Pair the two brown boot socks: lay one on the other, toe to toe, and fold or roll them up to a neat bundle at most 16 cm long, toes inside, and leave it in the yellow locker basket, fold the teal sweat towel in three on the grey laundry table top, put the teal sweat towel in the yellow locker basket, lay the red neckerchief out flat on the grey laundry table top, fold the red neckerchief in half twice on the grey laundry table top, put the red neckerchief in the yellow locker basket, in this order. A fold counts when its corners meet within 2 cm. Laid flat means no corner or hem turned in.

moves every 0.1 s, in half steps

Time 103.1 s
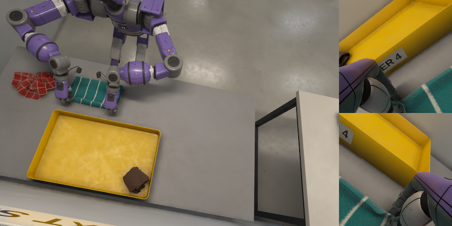C569 R391763363501600505483505402002t515535625i519552626m504552626r487547622e339708437 L447763353501600505517495598000t514461625i518445627m503448626r488453622e526708389

R500456513504500498500 L501458515504500500500
R502430526506500499500 L501430529506500499500m501509495e508458503
R504412538511500499500 L503412541510500497500e506446504
R507406553514498497500 L506408555513502498500e503448505
R511410566516496496500 L510412569516504496500e508454507
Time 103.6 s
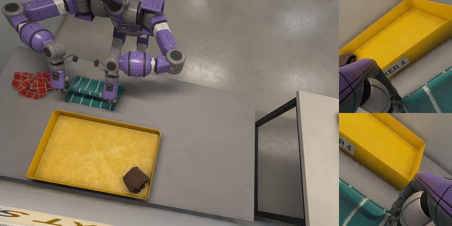C569 R391747370502599511483511402002t515535625i519552626m504552626r487547622e337700440 L448747360502599511517489598000t514461625i517445627m503448626r488453622e527698390

R514422580519496497500e498480510 L514422580518506495500e509458509
R516432588521496498500e498496505 L514432589521506496500e507460510
R517446595521494498500e493456526 L517446595522506495500e505466511
R516458593521494498500e491448531 L516458593521506494500e504472507
R513468579519496497500e494468523 L513468579520504495500e498478505
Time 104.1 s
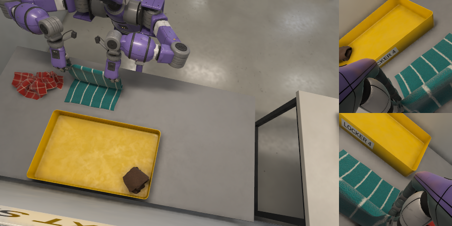C569 R396728396503596529488529405002t515535625i519552626m504552626r487547622e335691446 L452728386506596528522471593000t515461625i517445626m503449626r488453622e529688392

R510480555514496497500 L508480556514502497500t503472488
R506490529511498499500 L504492529510502497500
hold
L500500500
hold
